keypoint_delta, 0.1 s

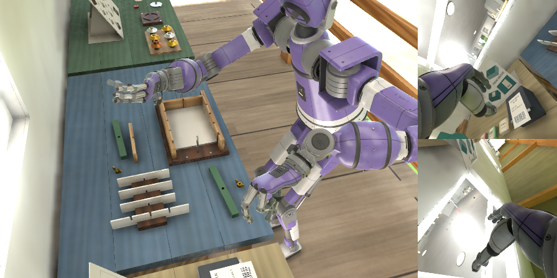R -262 574 804, -90 -32 -29, 36 -20 -91, 96, tips 15 -12 123, 21 106 124, 4 106 125, -12 107 122. L 116 723 493, -21 83 -52, 89 39 25, 40, tips 15 -19 124, 23 -74 125, 6 -74 125, -10 -40 66. Base. Camera 946, 0 69 73, 100 0 0

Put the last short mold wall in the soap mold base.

R484496472507613526456572525t500500500i500500500m500500500r500500500 L500500500504501501496497499t500501500i500499500r500500500 B500500500
